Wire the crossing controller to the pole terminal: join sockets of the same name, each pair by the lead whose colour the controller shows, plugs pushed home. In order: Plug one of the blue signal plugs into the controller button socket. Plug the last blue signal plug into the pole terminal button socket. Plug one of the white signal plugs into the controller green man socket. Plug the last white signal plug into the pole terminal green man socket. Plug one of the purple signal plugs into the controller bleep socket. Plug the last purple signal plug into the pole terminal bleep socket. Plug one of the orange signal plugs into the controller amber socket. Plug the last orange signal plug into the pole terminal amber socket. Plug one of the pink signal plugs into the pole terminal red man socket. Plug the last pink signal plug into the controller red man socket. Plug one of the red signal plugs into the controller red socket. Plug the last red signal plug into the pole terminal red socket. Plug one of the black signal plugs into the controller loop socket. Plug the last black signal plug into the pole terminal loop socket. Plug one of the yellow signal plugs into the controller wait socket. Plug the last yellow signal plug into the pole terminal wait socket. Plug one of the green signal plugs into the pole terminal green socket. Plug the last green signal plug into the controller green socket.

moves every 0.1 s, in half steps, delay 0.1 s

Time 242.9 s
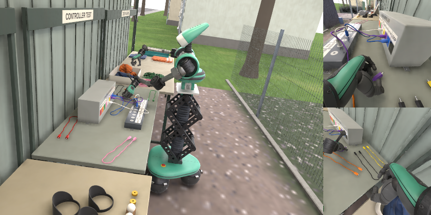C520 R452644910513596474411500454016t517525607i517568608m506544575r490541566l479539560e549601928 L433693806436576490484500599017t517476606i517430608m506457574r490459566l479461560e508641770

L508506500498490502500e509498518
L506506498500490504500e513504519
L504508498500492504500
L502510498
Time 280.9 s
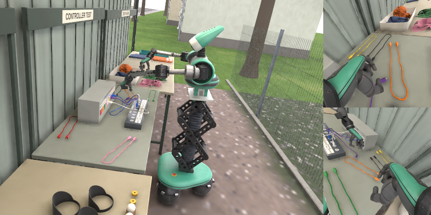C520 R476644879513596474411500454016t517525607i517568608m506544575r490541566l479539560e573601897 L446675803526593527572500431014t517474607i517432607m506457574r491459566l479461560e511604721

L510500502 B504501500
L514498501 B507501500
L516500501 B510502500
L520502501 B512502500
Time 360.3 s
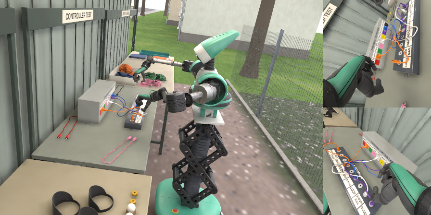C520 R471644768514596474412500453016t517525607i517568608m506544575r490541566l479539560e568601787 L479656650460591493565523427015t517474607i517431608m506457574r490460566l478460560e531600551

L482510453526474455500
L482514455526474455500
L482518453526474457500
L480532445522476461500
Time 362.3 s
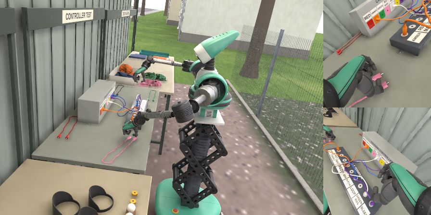C520 R471644767514596474412500453016t517525607i517568608m506544575r490541566l479539560e568601787 L472693628509598519590500457015t517474607i517431608m506457574r490460566l478460560e537609548

L509516536
L509526522
L502530508
L496522492
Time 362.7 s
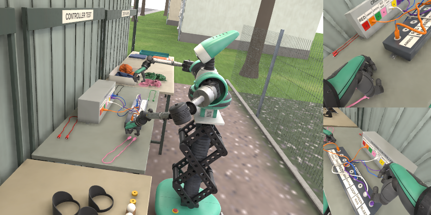C520 R471644767514596474412500453016t517525607i517568608m506544575r490541566l479539560e568601787 L475697636508598520591501458015t517474607i517431608m506457574r490460566l478460560e535615551

L491512482
L489504474
L489502472
L489500472
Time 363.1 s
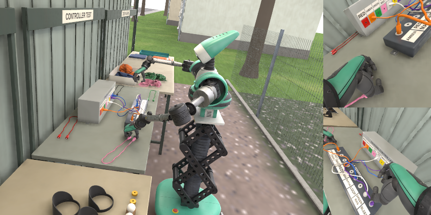C520 R471644767514596474412500453016t517525607i517568608m506544575r490541566l479539560e568601787 L473700633508598520591501458015t517474607i517431608m506457574r490460566l478460560e535615551

L487500472e500484494
L487500470m501500500
L487500470
L489500472
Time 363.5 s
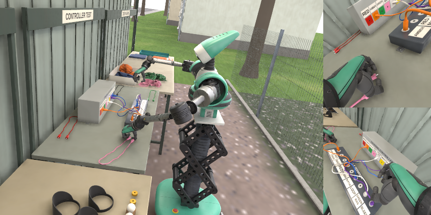C520 R471644767514596474412500453016t517525607i517568608m506544575r490541566l479539560e568601787 L470700627508598520591501458015t517474607i517431608m506457574r490460566l478460560e536612549

L489500474
hold
L500500500
L504500510
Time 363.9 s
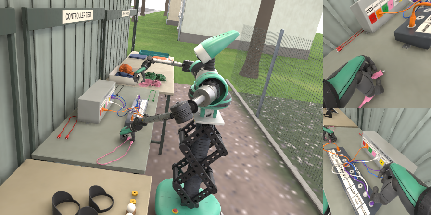C520 R471644767514596474412500453016t517525607i517568608m506544575r490541566l479539560e568601787 L468700622508598520591501458016t517475607i517431608m507457574r490460566l478460560e536610548

L507500514
L504500512
Lm499500500
hold
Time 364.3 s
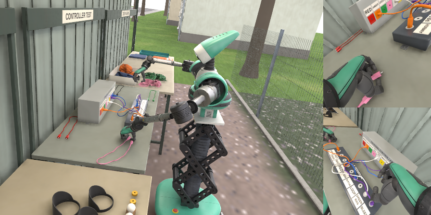C520 R471644767514596474412500453016t517525607i517568608m506544575r490541566l479539560e568601787 L469700624508598520591501458016t517475606i517431608m507457574r490460566l478460560e536611549

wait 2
Lm500500501
L502500498
hold
L502502500
hold
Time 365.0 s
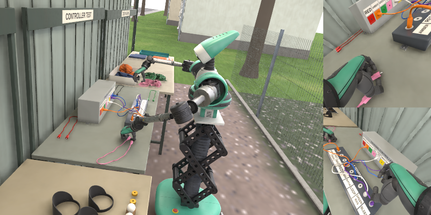C520 R471644767514596474412500453016t517525607i517568608m506544575r490541566l479539560e568601787 L469700624508598520591501458016t517475607i517431608m506457574r490460566l478460560e536611549

hold
L500502496500498500500m501500501
L500502492500496500500
L500502490500496498500
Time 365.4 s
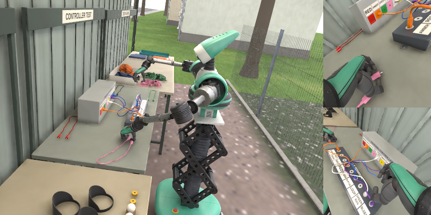C520 R471644768514596474412500453016t517525607i517568608m506544575r490541566l479539560e568601787 L469700624507598520591501459016t517475606i517431608m507457574r490460566l478460560e537611548

L500504492500496498500t500497500i500503500
L500504494t500495500i500505500m499500500
L502504496500498500500i500505500
Lt500497500i500505500
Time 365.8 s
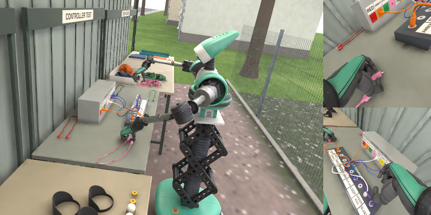C520 R471644767514596474412500453016t517525607i517568608m506544575r490541566l479539560e568601787 L469700623508598520592501461010t517472606i517435608m506456574r490460566l478460560e537611548

Lt500503500i501505500
Li501505500
L500502500i501505500
Li500505500
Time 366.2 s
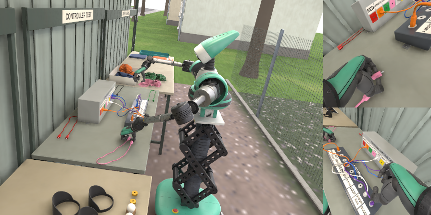C520 R471644767514596474412500453016t517525607i517568608m506544575r490541566l479539560e568601787 L469700623508598520592501461009t518473606i518440608m506457574r490460566l478460560e537612548

Li500505500
Li500505500
Lt500496499i501504498
Lt501485495i503511492m500500498r500500498l501500498
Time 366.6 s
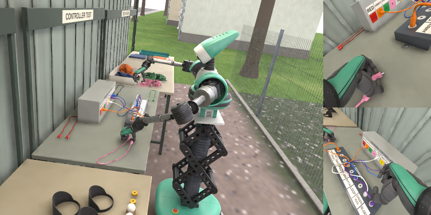C520 R471644767514596474412500453016t517525607i517568608m506544575r490541566l479539560e568601787 L469700623508598520592501461008t517474606i519445608m506457574r490460566l478460560e537612548

Lt502476489i504518485m500500497r500500497
Lt502476487i505521484m500500497l501500497
Lt503475486i506523484m500500497r500500497
L498502500i506524483m500500497r500500497l500500498
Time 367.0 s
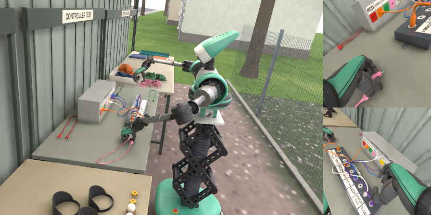C520 R471644767514596474412500453016t517525607i517568608m506544575r490541566l479539560e568601787 L469700623508598520592501461002t518468606i519445607m506457570r491460563l479460557e537612548

Lm500500497l500500498
Lt503478485i506525482m500500497r500500497l500500498
hold
Li506525481m500500497r499500497l500499498
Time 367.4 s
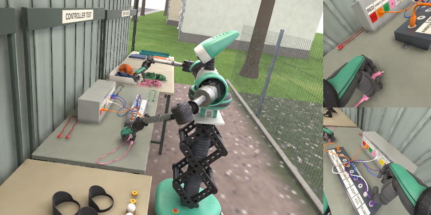C520 R471644767514596474412500453016t517525607i517568608m506544575r490541566l479539560e568601787 L469700623508598520592501461001t518467607i519444608m506457567r491460560l479460554e537611548

hold
hold
L498488500i506525482m500499498r500499499l500499498
L498470500498500502500
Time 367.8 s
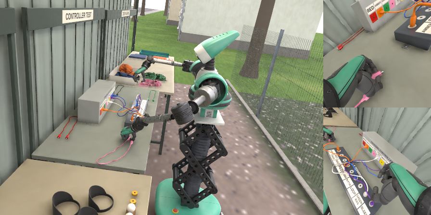C520 R471644767514596474412500453016t517525607i517568608m506544575r490541566l479539560e568601787 L469700623508598520592501461001t518467607i519444608m506456565r490460558l478459553e537611548

L498436504494506510500t502480486i506524483r500499499
L502410508489512518500t501484488i505521486m500499498r500499498l500499499
L505402516481516531500t500488491i504517489l500499498e517468481
L507408524474520539500i504518489r500499499l500499499
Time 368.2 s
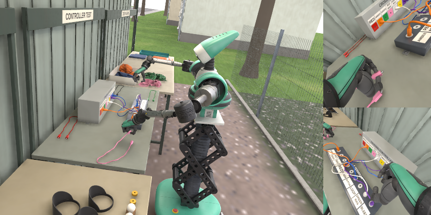C520 R471644767514596474412500453016t517525607i517568608m506544575r490541566l479539560e568601787 L469686623500599514589507456002t518467607i518444608m506455562r490459556l478458551e540608545

L505420532472524543500t501485489i505520487r500498500
L503428536472524543500t501482487i505522484m500500501l500500501
L504436542472524543500t502480485i506524482
L504442548472524543500t501484489i505521486r499499499
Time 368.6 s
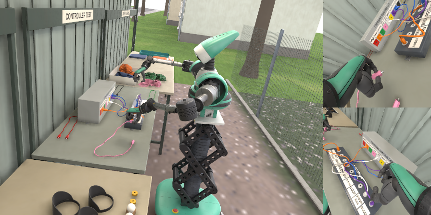C520 R471644767514596474412500453016t517525607i517568608m506544575r490541566l479539560e568601787 L469670630470595497576522439003t518467607i519444608m506455562r490457556l478457551e541604544

L504450552472524543500t500488492i503517490m500500499l500500499
L504458554472524543500t500492493i503514492
L504464558472524543500t500491493l501500500e463506531
L502470560472522543500m500500501
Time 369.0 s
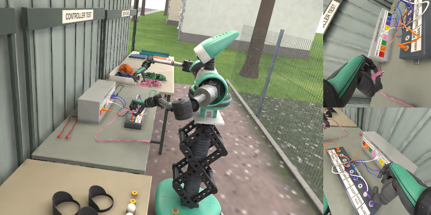C520 R471644767514596474412500453016t517525607i517568608m506544575r490541566l479539560e568601787 L469659640441579486556528422003t518467607i519444608m506455561r489457555l477457550e536606547

L502474562472522543500
L502482560472524543500
L500484560472524543500
L500488562472524543500t500489492i503515491r500500501e464512545
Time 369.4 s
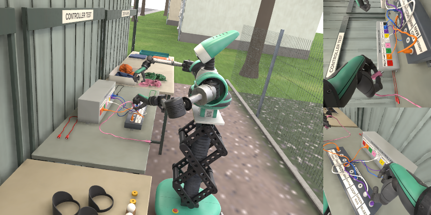C520 R471644767514596474412500453016t517525607i517568608m506544575r490541566l479539560e568601787 L468653653417554484533525409003t518468607i518444608m506455562r489456555l478457550e528608555

L500494562472524543500t500491493i503514492e464510547
L501498564472524543500e468512549
L497504580477520535500l500501500e463518568
L496512598483514525500e457520588
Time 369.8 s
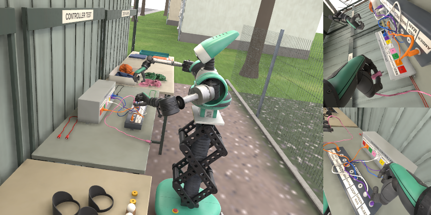C520 R471644767514596474412500453016t517525607i517568608m506544575r490541566l479539560e568601787 L467651669402520493509511401003t518468607i518444608m506455562r490457556l478458551e519612569

L498532598491508514500t500489492i503515491
L499548580t501487490i504517489
L500550546t501484488i504520487
L499538516t502482487i505522485
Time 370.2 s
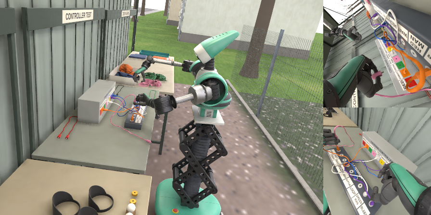C520 R471645768514596474412500453016t517525607i517568608m506544575r490541566l479539560e568601787 L467658685401513495505506400003t518467607i519444608m506455562r490457556l478458551e514618583

L500522500t502480485i505523483
Lt501483488i504520487r500500499
Lt500488491i503516490m500500499r500499498l500499499
Lt500491493i502514493
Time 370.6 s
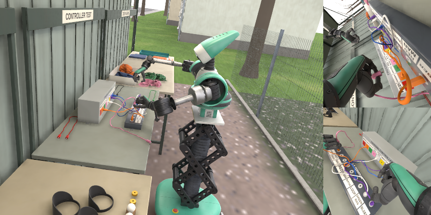C520 R471644767514596474412500453016t517525607i517568608m506544575r490541566l479539560e568601787 L467662686401514496505507400003t518467607i519444608m506455562r490456555l478458550e515621586

Lr500500499l501500500
Lr500501501
hold
hold
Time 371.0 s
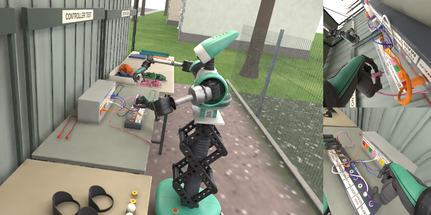C520 R471644767514596474412500453016t517525607i517568608m506544575r490541566l479539560e568601787 L467662686401514496505507400003t517467607i521444609m506455562r490457555l478458550e515621586

hold
hold
L498498498
hold
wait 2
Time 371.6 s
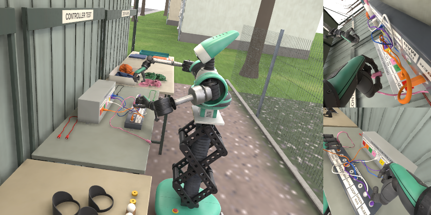C520 R471644767514596474412500453016t517525607i517568608m506544575r490541566l479539560e568601787 L467662686401514496505507400003t517467607i521444609m506455562r490457556l478458550e515621585

L500508500502496498500
L500518502504490496500t502491493i501515491m500500501l500500501
L500532502508482492500e503526528
L500542502512476490500e507534536
L500548502512474488500
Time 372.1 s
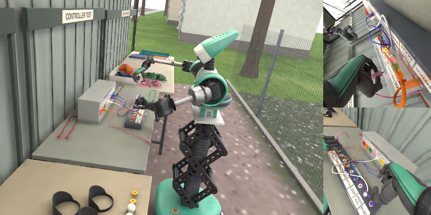C520 R471644767514596474412500453016t517525607i517568608m506544575r490541566l479539560e568601787 L466665686402517490512510401003t518467607i518444609m506455562r490457556l478458551e515624588

L500546502512476488500t501490493
L500540500508482492500t500491494
L500530500506486494500
L500522500
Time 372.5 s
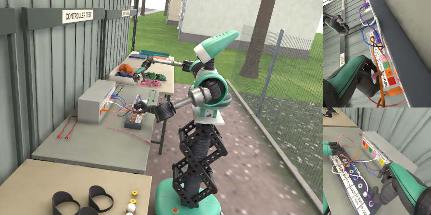C520 R471644768514596474412500453016t517525607i517568608m506544575r490541566l479539560e568601787 L466676685407526474530516406003t519467607i518444609m506455562r490457556l478458551e519633596

L500516500t500491493
L500508500
L500504500t500488493i503516491
hold
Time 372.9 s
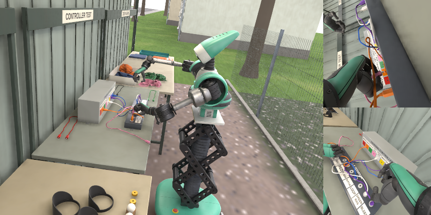C520 R471644767514596474412500453016t517525607i517568608m506544575r490541566l479539560e568601787 L466679685408528473533516407003t518467607i518444609m506455562r490457556l478458551e519634597

hold
hold
L500500500498500498500
L500502500494502496500
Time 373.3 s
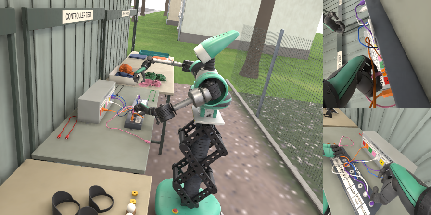C520 R471644767514596474412500453016t517525607i517568608m506544575r490541566l479539560e568601787 L466679686408528473533516407003t517467607i519444609m506455562r490457556l478458551e519634597

L500506500488504492500
L500508500486506491500
L500508500488504492500
L500508498492502494500e492490502
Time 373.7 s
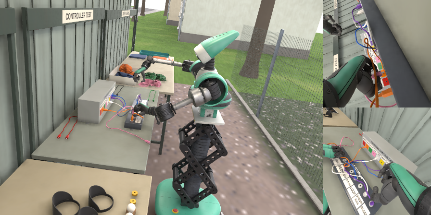C520 R471644767514596474412500453016t517525607i517568608m506544575r490541566l479539560e568601787 L466680686408530473531508405003t517467607i519444609m506455562r490457556l478458551e519633597

L500508500
L500508500
L502508500
L504510498
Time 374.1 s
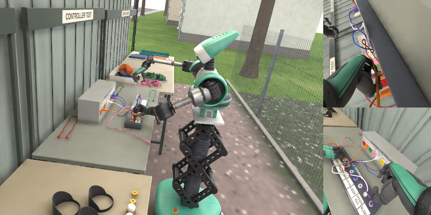C520 R471644767514596474412500453016t517525607i517568608m506544575r490541566l479539560e568601787 L466682686409531473530504405003t517467607i519444609m506455562r490457556l478458551e518632597

L504512498t502486491i503519488
L504512498t503483490i504521486
L504512498t504481488i505523484
Lt505479486i506525482
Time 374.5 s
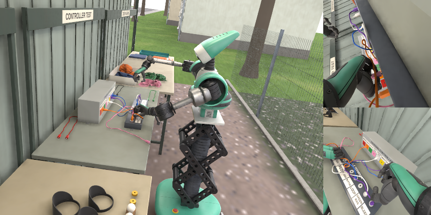C520 R471644768514596474412500453016t517525607i517568608m506544575r490541566l479539560e568601787 L467683686409531473530504405003t516467607i519444609m506455562r490457556l478458551e518633598

L502512496t505476484i506527480
Lt506476483i507527478
hold
L502508496t506476484i507528478
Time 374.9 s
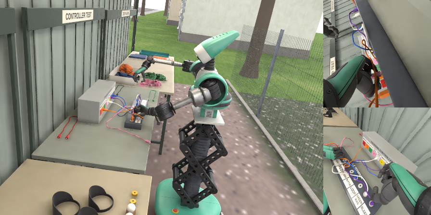C520 R471644768514596474412500453016t517525607i517568608m506544575r490541566l479539560e568601787 L467683686409531473530504405002t515466606i518443609m506455562r490457556l478458551e518633598

L500502496
L500496498
L502492498
L504494498
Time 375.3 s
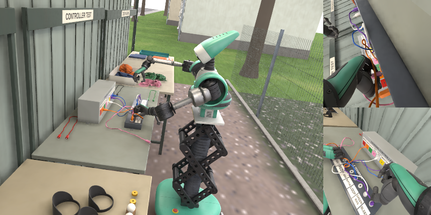C520 R471644767514596474412500453016t517525607i517568608m506544575r490541566l479539560e568601787 L467682686409531473530504405002t516466607i518443609m506455562r490457556l478458551e518632597

L504500498t504480487i506525483m500500499l500500499
L504506500t503484490i505521486m500499498r500499498l500499499
L504510500t502488493i504518490
L504510500t502489493i504517490m501500500r500500499
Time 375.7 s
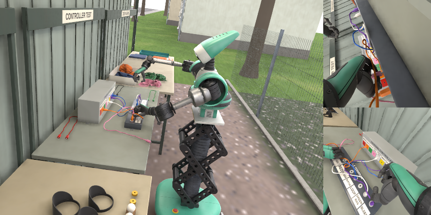C520 R471644767514596474412500453016t517525607i517568608m506544575r490541566l479539560e568601787 L467682685409531473530504405002t517466607i518444609m506454562r490457555l477458550e518633597

L504512498t503486492i504519489m500501501r500500501l501500500
L504512498498500500500t504484490i505521486l501501501
Lt504481488i505523484m500500501r500500501
Lt504479486i506525481m500500501
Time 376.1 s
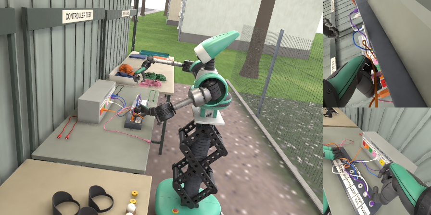C520 R471644767514596474412500453016t517525607i517568608m506544575r490541566l479539560e568601787 L468683686409530473530504405002t516467607i518444610m506455562r490456555l478458550e518633598

Lt505476484i507527479
Lt506475483i507528477
L502508496
L500504496
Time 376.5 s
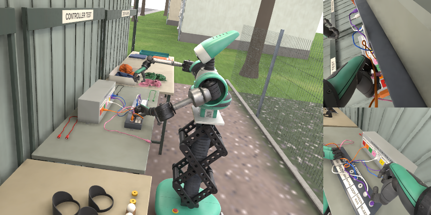C520 R471644768514596474412500453016t517525607i517568608m506544575r490541566l479539560e568601787 L468683686409530473530504405001t515466606i518443609m506455562r490456556l478458551e518633598

L498498496
L496492498
L494490500
L488492500t504479486i506526481
